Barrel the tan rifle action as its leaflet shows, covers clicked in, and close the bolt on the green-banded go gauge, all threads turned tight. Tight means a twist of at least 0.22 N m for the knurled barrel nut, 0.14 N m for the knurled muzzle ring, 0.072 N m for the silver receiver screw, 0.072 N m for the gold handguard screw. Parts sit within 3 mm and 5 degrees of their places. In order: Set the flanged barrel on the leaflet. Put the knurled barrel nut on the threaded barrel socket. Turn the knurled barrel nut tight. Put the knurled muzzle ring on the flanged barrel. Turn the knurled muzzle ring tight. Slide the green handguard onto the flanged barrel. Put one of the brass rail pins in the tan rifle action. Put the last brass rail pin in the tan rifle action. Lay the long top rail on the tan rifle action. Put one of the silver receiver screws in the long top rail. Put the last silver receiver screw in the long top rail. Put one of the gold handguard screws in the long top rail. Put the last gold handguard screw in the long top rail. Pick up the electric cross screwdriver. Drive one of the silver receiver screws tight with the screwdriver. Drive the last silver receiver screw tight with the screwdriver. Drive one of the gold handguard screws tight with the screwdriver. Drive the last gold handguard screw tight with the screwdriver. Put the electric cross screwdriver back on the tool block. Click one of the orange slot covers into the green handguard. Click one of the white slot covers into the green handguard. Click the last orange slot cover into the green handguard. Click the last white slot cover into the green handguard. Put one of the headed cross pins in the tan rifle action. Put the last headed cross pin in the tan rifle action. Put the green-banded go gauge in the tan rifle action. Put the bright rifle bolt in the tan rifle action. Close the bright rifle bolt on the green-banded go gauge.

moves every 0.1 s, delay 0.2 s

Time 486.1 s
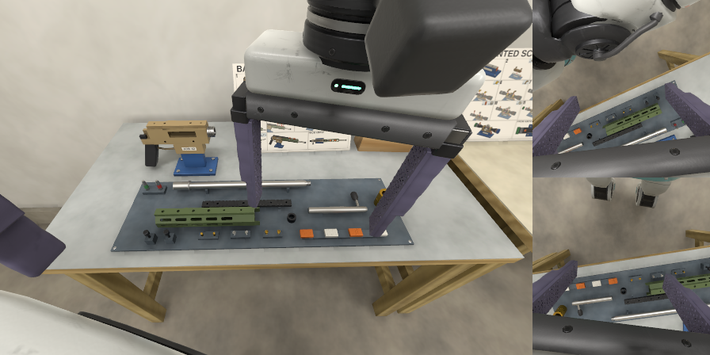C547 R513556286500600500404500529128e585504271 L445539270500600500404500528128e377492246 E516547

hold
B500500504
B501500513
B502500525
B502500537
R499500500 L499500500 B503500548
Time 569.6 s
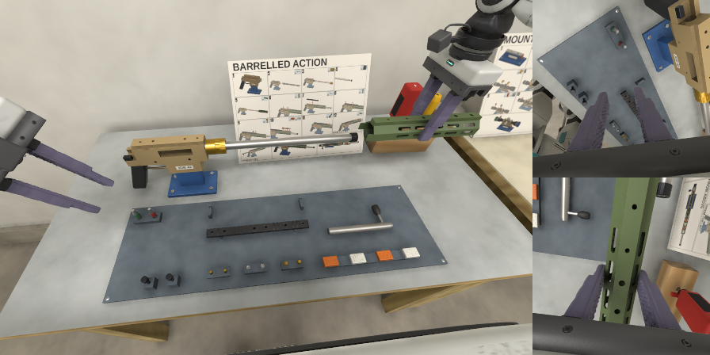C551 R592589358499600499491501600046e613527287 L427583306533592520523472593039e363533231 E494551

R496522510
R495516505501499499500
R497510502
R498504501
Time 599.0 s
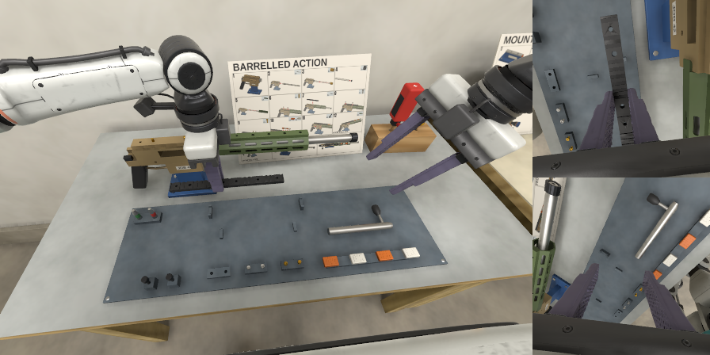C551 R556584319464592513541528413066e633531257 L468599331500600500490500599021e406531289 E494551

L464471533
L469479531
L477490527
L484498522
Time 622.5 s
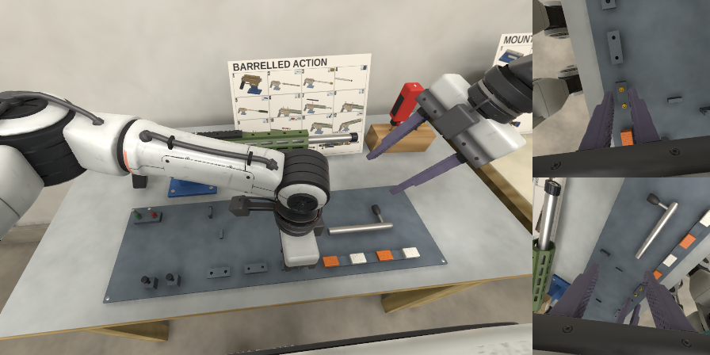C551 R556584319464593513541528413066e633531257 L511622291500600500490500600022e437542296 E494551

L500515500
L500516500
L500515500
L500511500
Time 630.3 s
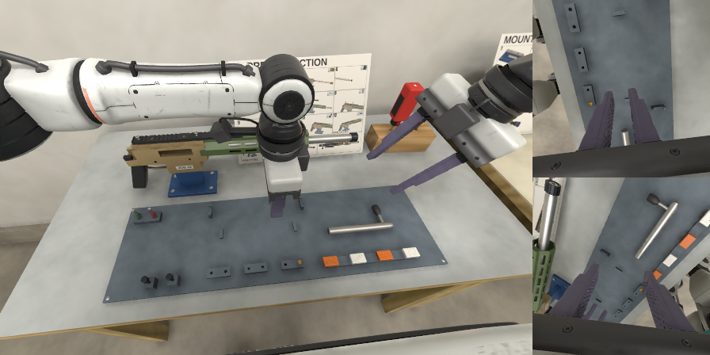C551 R556584319464593513541528413066e633531257 L507604308500600501490499599022e433532296 E494551

L518526476
L512523485
L507517493
L502511497
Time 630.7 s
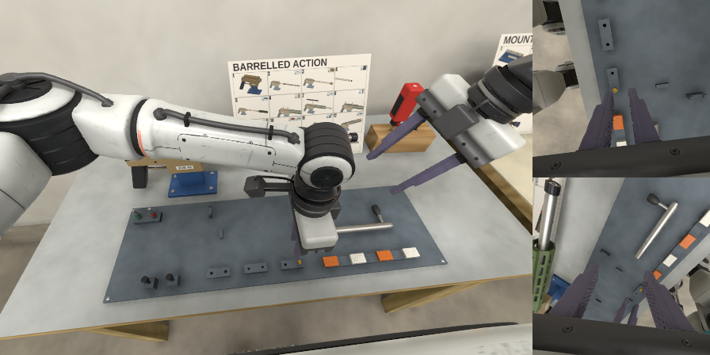C551 R556584319464593513541528413066e633531257 L518618293500600500490500599022e444540296 E494551

hold
L500501500
hold
hold
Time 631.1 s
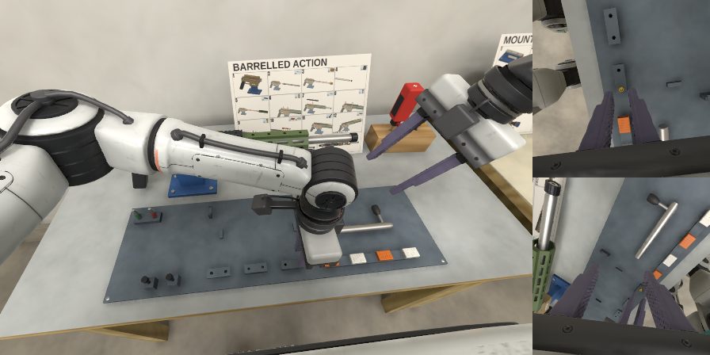C551 R556584319464593513541528413066e633532257 L519622292500600500490500599022e445541296 E494551

L500503500500501500500
L500506500
L500511500
L500515500
L500516500
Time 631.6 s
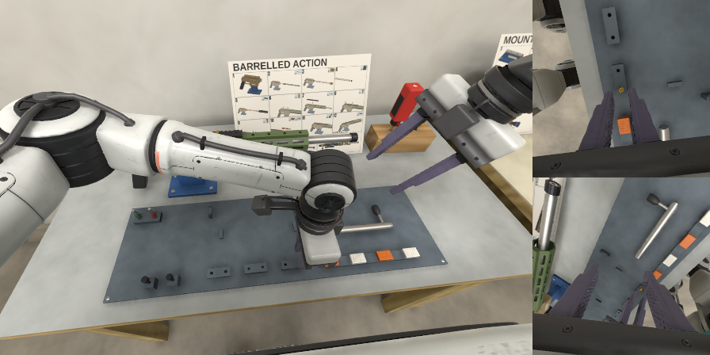C551 R556584319464593513541528413066e633532257 L519623292500600500490500600022e445542296 E494551

L500515500
L499511500
L500507500
hold
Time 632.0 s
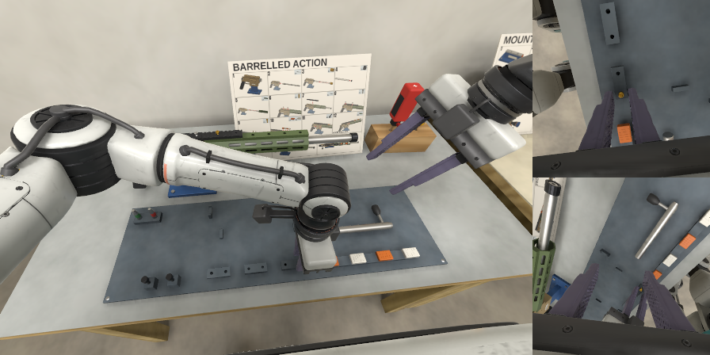C551 R556584319464593513541528413066e633532257 L519630292500600500490500600022e446546296 E494551

L500501500
L500500500499500499478
hold
L500500500500500500500
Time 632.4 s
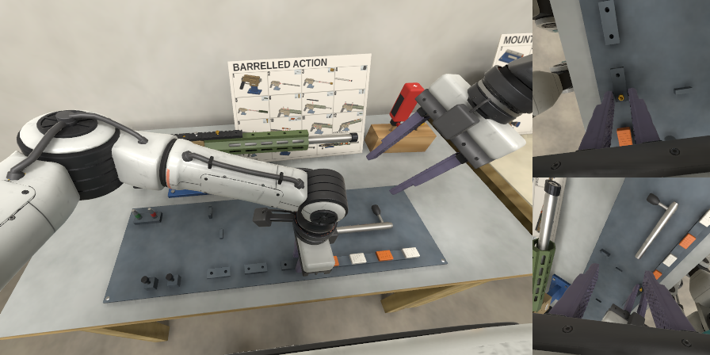C551 R556584319464593513541528413066e633532257 L519632292500600500490500600022e445547296 E494551

hold
hold
hold
hold
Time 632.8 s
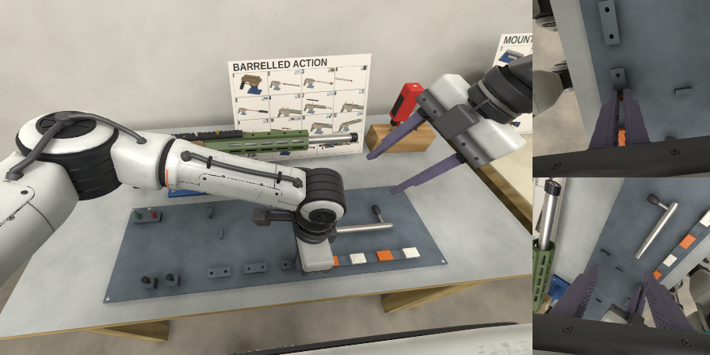C551 R556584319464593513541528413066e633532257 L519632292500600500490501600008e446547295 E494551

hold
L500497500
L500494500
L499487501e499491501
L498480503e496486502
L495473509e494484502
L491468515e489482502
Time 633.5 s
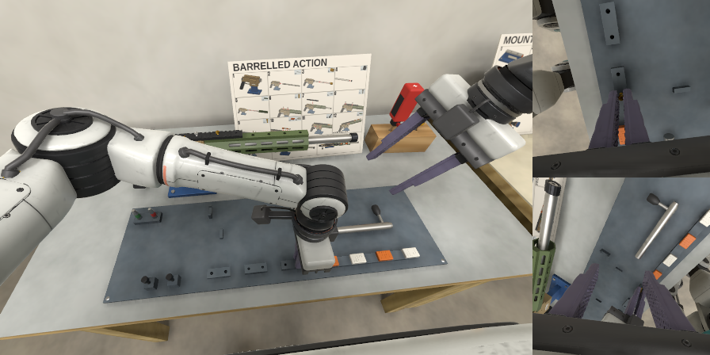C551 R556584319464593513541528413066e633532257 L519628292501600500490500600008e445544296 E494551

L485466524
L480467531
L476468538
L474470542
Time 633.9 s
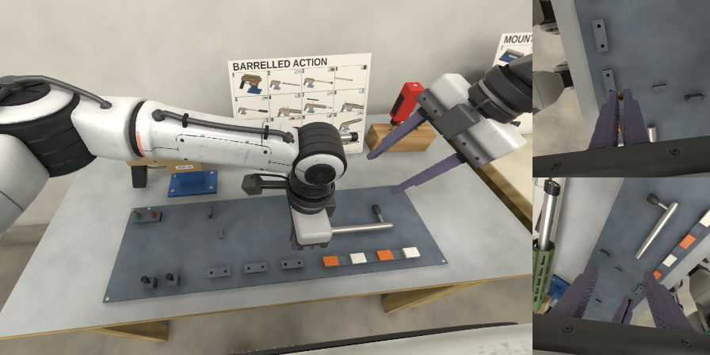C551 R556583319464593513541528413066e633531257 L515615299501600500490500600008e440537297 E494551

L473470544
L473470544e489484498
L474470544e493484498
L474470544e497484498
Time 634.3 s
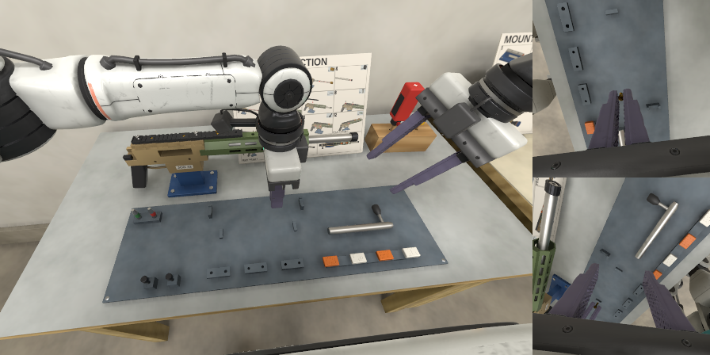C551 R556583319464592513541528413066e633531257 L504601317501600499490501600008e431531296 E494551

L473471543
L474473543
L477480540
L480488536
